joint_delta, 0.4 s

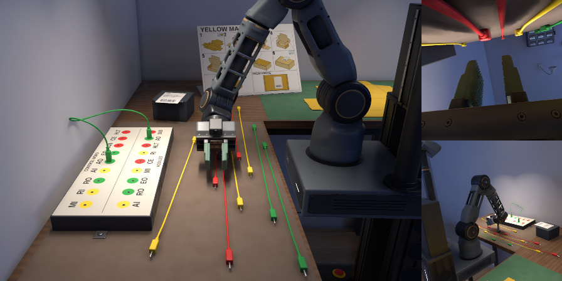R joints -4 23 131 80 65 30, 391 192 53, -2 89 -46, -100 -2 1, 28. Torso joints 437. Base. Camera 373 971 442, 4 -92 -40, -100 -4 0

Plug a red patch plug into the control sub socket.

R487547496535487453491 B500500500
